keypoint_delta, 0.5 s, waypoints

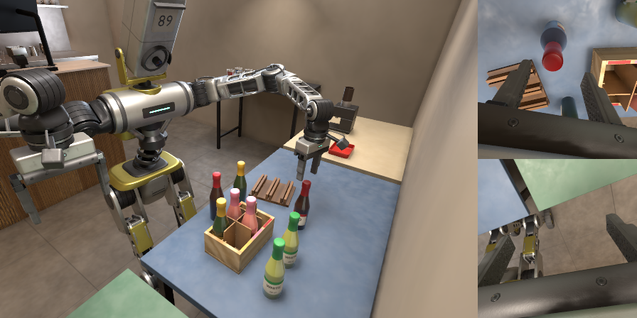R -304 322 390, 0 100 0, -68 0 -73, 110. L 235 436 699, -1 100 0, -78 -1 -62, 60. Base. Camera 663, 2 49 87, 100 -4 0

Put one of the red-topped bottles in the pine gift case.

R500500500 L506510502501501502501500502 B500500500
